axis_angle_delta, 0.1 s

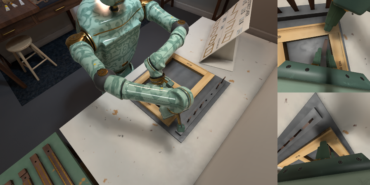R 686 -155 49, -16 16 -97, -43 -90 -8, 0. L 613 -128 33, 41 -18 -89, -39 -92 0, 16. Base. Camera 835 -447 688, -44 36 -82, 70 71 -7

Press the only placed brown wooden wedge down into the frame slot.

right position: 0.0 0.0 0.0
left position: 0.0 0.0 0.0; gripper: 0.0
base: 0.0 0.0 0.0
